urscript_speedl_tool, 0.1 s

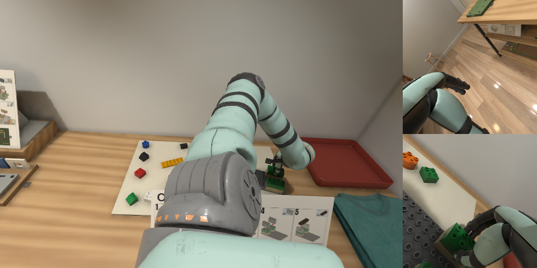R 337 588 536, 0 100 1, 25 -1 97, 27, tips 13 20 104, 19 59 105, 5 59 105. L -297 525 -210, 5 100 0, 99 -5 -11, 81, tips 13 10 103, 18 -89 104, 3 -89 105. Base. Head -84 38. Camera 1446, 4 62 78, 100 -6 0

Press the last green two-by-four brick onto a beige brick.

speedl(in_tool([0.001, -0.002, 0.038, 0.00, 0.00, 0.00]), a=5) # right
rq_move(220) # right
set_thumb([0.010, 0.073, -0.036]) # right
set_index([-0.002, -0.037, -0.016]) # right
set_middle([0.001, -0.037, -0.019]) # right
speedl(in_tool([0.000, 0.000, 0.000, 0.00, 0.00, 0.00]), a=5) # left
rq_move(0) # left
set_thumb([0.000, 0.000, 0.000]) # left
set_index([0.000, 0.000, 0.000]) # left
set_middle([0.000, 0.000, 0.000]) # left
set_base([0.000, 0.000, 0.00])
set_head([0.00, 0.00])
